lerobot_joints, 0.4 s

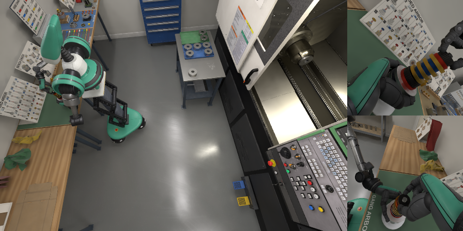R joints 59 40 -70 97 98 -62 -20, 403 -22 207, -33 12 -94, 33 94 0, 15, tips 15 26 124, 15 68 125, 7 45 63, -10 43 56, -22 42 50. L joints 15 32 -70 86 76 31 51, 405 -35 86, 30 -95 -2, -95 -30 8, 61, tips 15 -12 124, 21 -88 125, 4 -89 125, -13 -92 121, -28 -91 108. Torso joints 432. Base. Camera -684 943 1361, -4 -43 -90, -99 13 -2
{"right_j1.pos": 58.9, "right_j2.pos": 40.5, "right_j3.pos": -70.5, "right_j4.pos": 96.5, "right_j5.pos": 98.2, "right_j6.pos": -61.8, "right_j7.pos": -19.9, "right_grip.pos": 16, "right_thumb_x.pos": 14.6, "right_thumb_y.pos": 26.1, "right_thumb_z.pos": 123.6, "right_index_x.pos": 14.6, "right_index_y.pos": 67.9, "right_index_z.pos": 125.4, "right_middle_x.pos": 6.7, "right_middle_y.pos": 44.7, "right_middle_z.pos": 62.8, "right_ring_x.pos": -10.1, "right_ring_y.pos": 42.6, "right_ring_z.pos": 55.6, "right_little_x.pos": -21.9, "right_little_y.pos": 41.8, "right_little_z.pos": 50.4, "left_j1.pos": 14.7, "left_j2.pos": 31.9, "left_j3.pos": -70.0, "left_j4.pos": 86.2, "left_j5.pos": 75.5, "left_j6.pos": 31.4, "left_j7.pos": 51.1, "left_grip.pos": 64, "left_thumb_x.pos": 14.7, "left_thumb_y.pos": -12.1, "left_thumb_z.pos": 124.1, "left_index_x.pos": 21.0, "left_index_y.pos": -88.1, "left_index_z.pos": 125.4, "left_middle_x.pos": 4.3, "left_middle_y.pos": -89.0, "left_middle_z.pos": 125.3, "left_ring_x.pos": -12.6, "left_ring_y.pos": -92.0, "left_ring_z.pos": 121.5, "left_little_x.pos": -27.8, "left_little_y.pos": -91.0, "left_little_z.pos": 108.4, "t1.pos": 431.5, "forward.pos": 0.0, "left.pos": 0.0, "turn_left.pos": 0.0}

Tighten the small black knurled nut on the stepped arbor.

{"right_j1.pos": 57.6, "right_j2.pos": 45.5, "right_j3.pos": -71.2, "right_j4.pos": 104.4, "right_j5.pos": 89.1, "right_j6.pos": -53.8, "right_j7.pos": -2.3, "right_grip.pos": 0, "right_thumb_x.pos": 22.1, "right_thumb_y.pos": 56.6, "right_thumb_z.pos": 112.5, "right_index_x.pos": 21.3, "right_index_y.pos": 34.1, "right_index_z.pos": 110.8, "right_middle_x.pos": 6.7, "right_middle_y.pos": 44.6, "right_middle_z.pos": 63.3, "right_ring_x.pos": -10.6, "right_ring_y.pos": 42.0, "right_ring_z.pos": 56.1, "right_little_x.pos": -21.3, "right_little_y.pos": 41.0, "right_little_z.pos": 50.9, "left_j1.pos": 14.1, "left_j2.pos": 31.9, "left_j3.pos": -69.2, "left_j4.pos": 86.9, "left_j5.pos": 76.8, "left_j6.pos": 30.7, "left_j7.pos": 49.5, "left_grip.pos": 49, "left_thumb_x.pos": 20.5, "left_thumb_y.pos": -45.1, "left_thumb_z.pos": 117.1, "left_index_x.pos": 21.0, "left_index_y.pos": -69.5, "left_index_z.pos": 124.7, "left_middle_x.pos": 4.1, "left_middle_y.pos": -81.0, "left_middle_z.pos": 124.3, "left_ring_x.pos": -14.2, "left_ring_y.pos": -86.0, "left_ring_z.pos": 121.5, "left_little_x.pos": -26.4, "left_little_y.pos": -90.9, "left_little_z.pos": 108.4, "t1.pos": 431.6, "forward.pos": 0.0, "left.pos": 0.0, "turn_left.pos": 0.0}
